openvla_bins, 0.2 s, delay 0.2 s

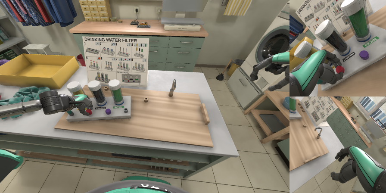R 429 -52 399, 0 66 75, -39 -69 61, 44, tips 15 17 124, 24 76 125, 7 76 126, -10 40 66, -21 39 60. L -295 74 577, 1 68 74, 6 74 -67, 20, tips 15 -28 124, 24 -62 125, 7 -64 125, -10 -43 56, -22 -42 51. Base. Head 7 45. Camera 1392, -1 -68 -74

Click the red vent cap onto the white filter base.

128 128 128 128 128 128 119 128 128 128 128 128 128 128 128 128 128 128 128 128 128 128 128 131 132 128 128 128 11 130 117 122 127 133 126 127 134 124 128 128 128 128 128 128 128 128 128 128 128
